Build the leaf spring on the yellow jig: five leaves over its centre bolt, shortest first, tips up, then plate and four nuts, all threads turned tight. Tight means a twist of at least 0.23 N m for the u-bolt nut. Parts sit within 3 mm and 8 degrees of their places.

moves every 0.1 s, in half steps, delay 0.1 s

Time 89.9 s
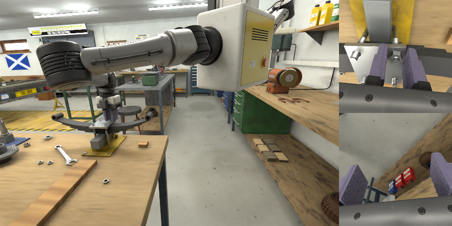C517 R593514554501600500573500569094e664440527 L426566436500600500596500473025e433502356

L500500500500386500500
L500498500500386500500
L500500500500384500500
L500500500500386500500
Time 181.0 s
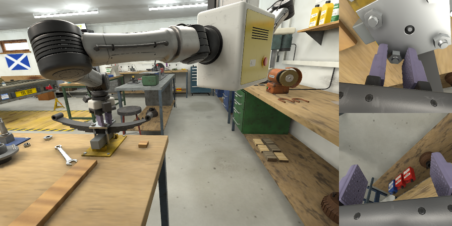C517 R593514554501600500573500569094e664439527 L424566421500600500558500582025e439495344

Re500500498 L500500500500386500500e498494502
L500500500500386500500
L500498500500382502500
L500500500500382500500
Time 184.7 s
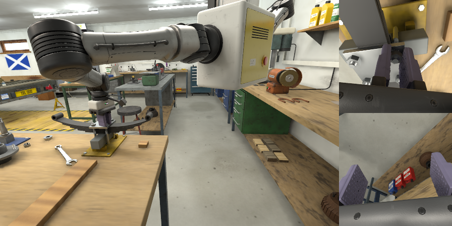C517 R593514554501600500573500569094e664439527 L424566421500600500445500416016e439494344

L500500500500608500510
L500500500500570500509
L500500500500528500500
hold
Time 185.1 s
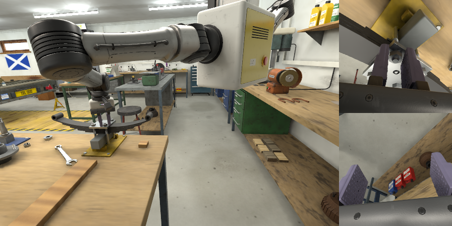C517 R593514554501600500573500569094e664439527 L424566421500600500407500463026e439494344

L500500500500492500500
L500500500500454500500
L500500500500414500500
L500500500500392500500
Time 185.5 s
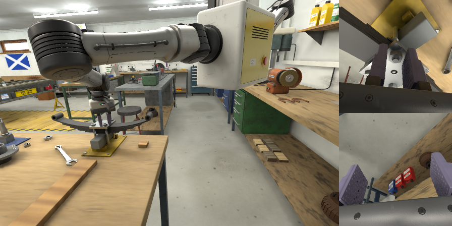C517 R593514554501600500573500569094e664439527 L424566421500600500416500446025e439494344

L500500500500386500500
L500500500500386500500
L500500500500386500500
L500500502500386500500
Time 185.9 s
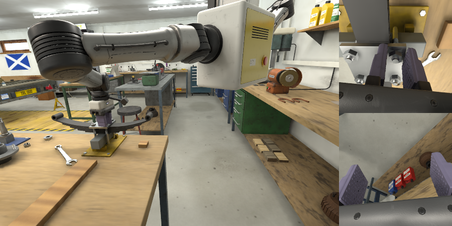C517 R593514554501600500573500569094e664439527 L424566421500600500480500402025e439495345

L500500502500384502500
L500500500500386502500
Re500500498 L500500500502386500500e500492500
L500500500502386500500
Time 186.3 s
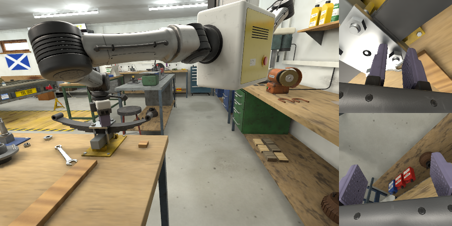C517 R593514554501600500573500569094e664439527 L424566421499600499557500418025e439495345

L498498500502380500500
L500500498500380500500
L500500500500386500500
L500500500500386500500
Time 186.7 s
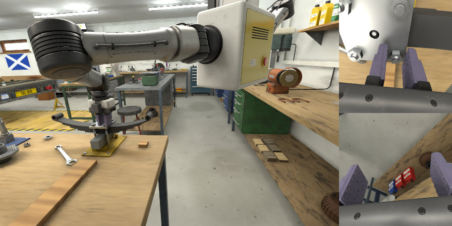C517 R593514554500600500573500569094e664439527 L424566421499600500597501475025e439494344

L500500500500386500500
L500500500500386500500
L502502500500386500500
L500500500502386500500
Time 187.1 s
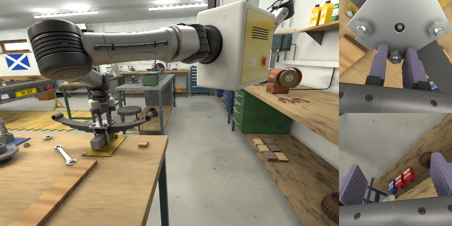C517 R593514554501600500573500569094e664439527 L424566421500600499580501560025e439494345

L500500500502386500500
L500500500500386500500
L500500500500386500500
L500500500500386500500
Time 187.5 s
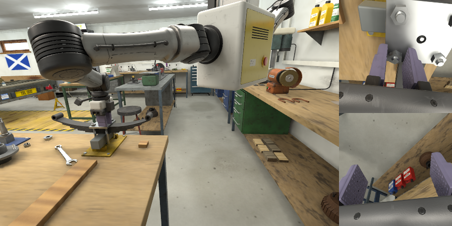C517 R593514554501600500573500569094e664439527 L424566421500600500512500599025e439495345

L500500500500386500500
L500500500500386500500
L500500500502392500500
L500500500502430500500
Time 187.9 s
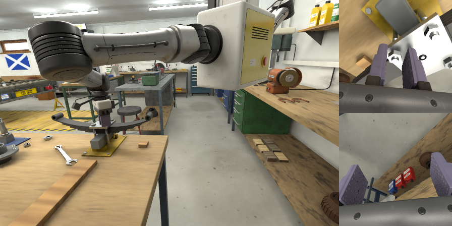C517 R593514554501600500573500569094e664439527 L424566421500600499437500577025e439495345

L500498500500472500500
hold
L500500500500500500475
hold
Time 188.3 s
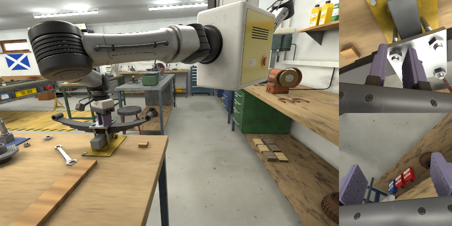C517 R593514554500600500573500569094e664439527 L424566421500600500422500562025e439495344

hold
hold
hold
hold
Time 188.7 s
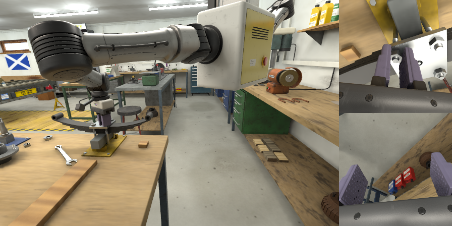C517 R593514554501600500573500569094e664439527 L424566421500600500422500562016e439495344

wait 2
L500500500500544500500
L500500500500590500500
L500500500500612500500
L500500500500614500500
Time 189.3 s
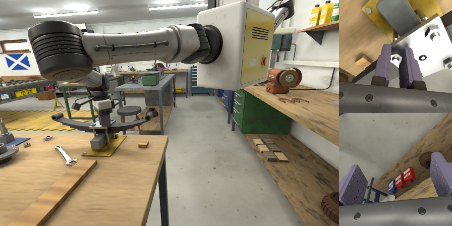C517 R593514554501600500573500569094e664439527 L424566421500600500452500588016e439495344

L500500500500614500500
L500500500500614500500
L500500500500614500500
L500500500500614500500
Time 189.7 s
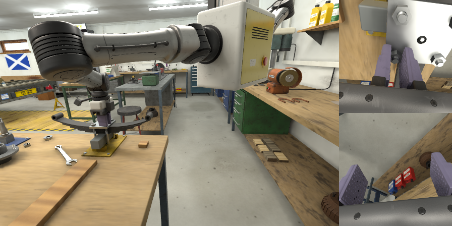C517 R593514554501600500573500569094e664439527 L424566421500600500529500596016e439495344

L500500500500614500500
L500500500500614500500
L500500500500616500500
L500500500500616502500
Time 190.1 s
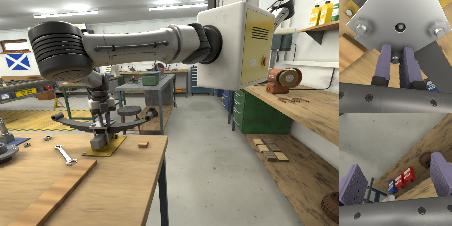C517 R593514554501600500573500569094e664439527 L424566421500600500589500545016e440495344

L500500500500614502500
L500500500498614500500
L500500500498614500500
L500500500500614500500
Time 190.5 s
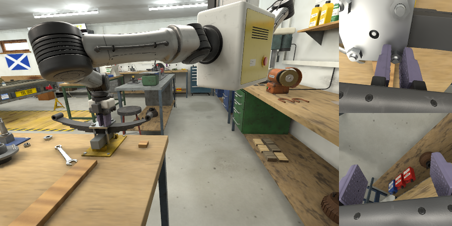C517 R593514554501600500573500569094e664439527 L424566421500600500594500466016e440495344

L500500500500614500500
L500500500500614500500
L500500500500614500500
L500500500500614500500
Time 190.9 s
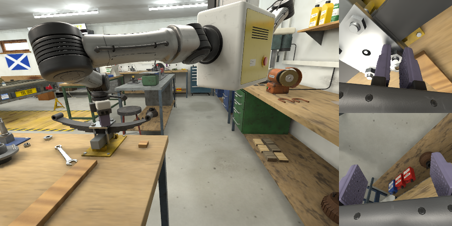C517 R593514554501600500573500569094e664439527 L424566421500600500541500409016e440496344

L500500500500614500500
L500500500500614500500e496494502
L500500500498614500500
L500500500498614500500
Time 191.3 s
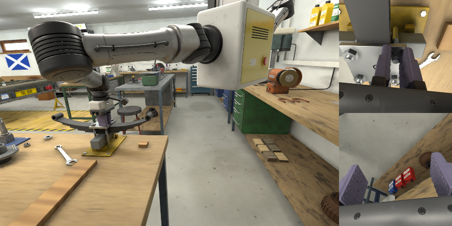C517 R593514554500600500573500569094e664439527 L424566421500600500463500407016e440495344

L500500500500614500500
L500500500500608500510
L500500500500570500509
L500500500500528500500
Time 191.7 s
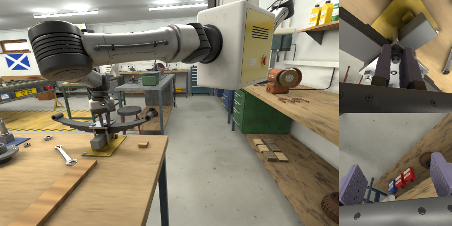C517 R593514554501600500573500569094e664438527 L424566421500600500409500459016e439495344

hold
L500500500500500500500
hold
L500500500500492500500
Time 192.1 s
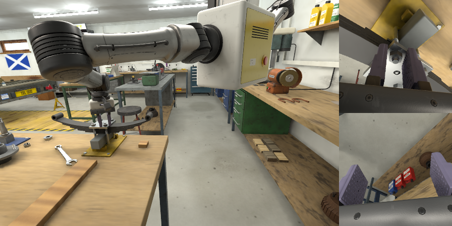C517 R593514554501600500573500569094e664438527 L424566421500600500407500463025e439495344

L500500500500456500500
L500500500500416500500
L500500500500394500500
L500500500500390500500
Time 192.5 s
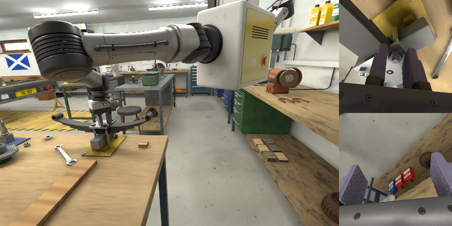C517 R593514554501600500573500569094e664438527 L424566421500600500428500431025e439495344

L500500500500388500500
L500500500500388500500
L500500500500390500500
L500500500500390502500
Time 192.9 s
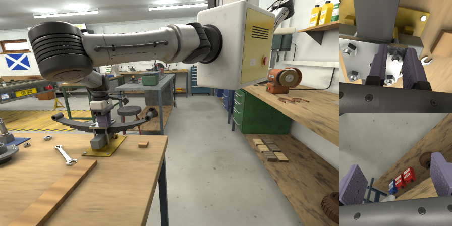C517 R593514554501600500573500569094e664438527 L424566421500600500498500400025e439495344

L500500500500388502500
L500500500502388500500
L500500500502388500500
L500500500500388500500
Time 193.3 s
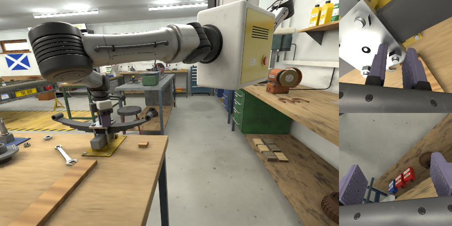C517 R593514554501600500573500569094e664438527 L424566421500600500569500428025e439495344

L500500502500388500500
L500500502500390500500
L500500500500390500500
L500500498500396500500
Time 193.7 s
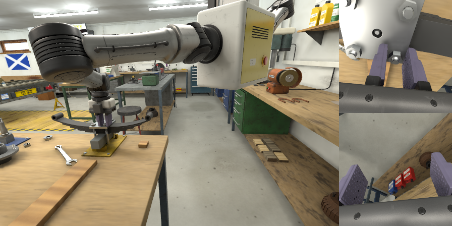C517 R593514554501600500573500569094e664438527 L424566421500600500600500497025e439496344

L500500498500432500500
L500500500500472500500
hold
L500500500500500500475
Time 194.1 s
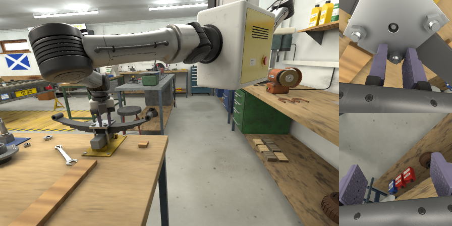C517 R593514554501600500573500569094e664438527 L424566421500600499593500537025e440496344

hold
Re500500498 Le498492500
hold
hold
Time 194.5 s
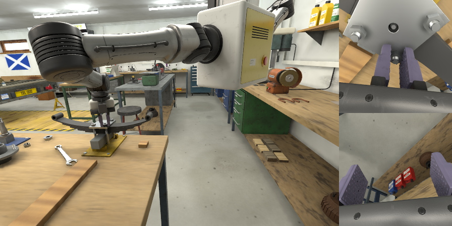C517 R593514554500600500573500569094e664438527 L424566421500600499593500537017e439495344

hold
hold
hold
L500500500500542500500
L500500500500582500500
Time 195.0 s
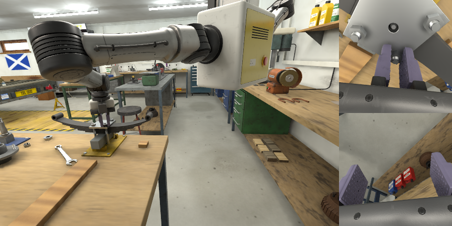C517 R593514554500600500573500569094e664438527 L424566421500600499594500535016e439495345

L500500500500604500500
L500500502500604500500
L500500502500604500500
L500500500500606500500
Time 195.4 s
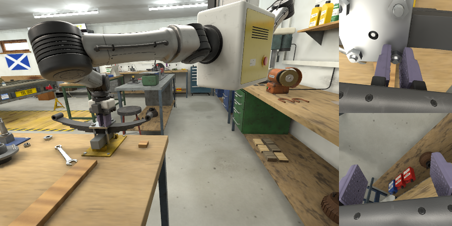C517 R593514554501600500573500569094e664438527 L424566421499600500594500465016e439495344

L500500500500606500500
L500500500500606500500
L500500500498606500500
L500500500498606500500
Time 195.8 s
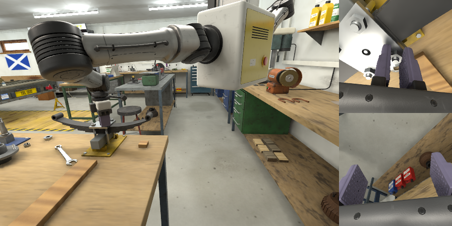C517 R593514554501600500573500569094e664438527 L424566421500600500545500411016e439495344

L500500500498604500500
L500500500500604500500
L500500500500606500500
L500500500500600500512
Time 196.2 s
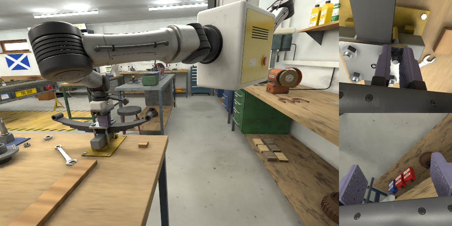C517 R593514554501600500573500569094e664438527 L424566421499600500473500404016e439495344

L500500500500566500500
hold
hold
hold
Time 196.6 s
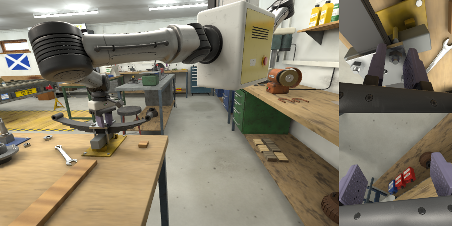C517 R593514554501600500573500569094e664438527 L424566421499600500439500421028e440495344

hold
L500486500
L500470500
L494462500500490500503
L490464498498480500500
L484474496500470500500
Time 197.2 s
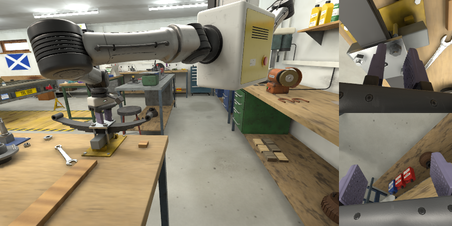C517 R593514554501600500573500569094e664438527 L424562421499600500441500419028e440494343

L482482494500464500500
L482490494500460500500
L480494495500460500500
L476498493500452500500
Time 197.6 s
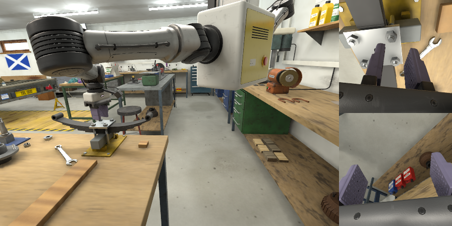C517 R593514554500600500573500569094e664438527 L421557420499600500462500407031e441493342

L472498491500442500500
L462500489500426500500
L454502489500410500500
L450506487500402500500
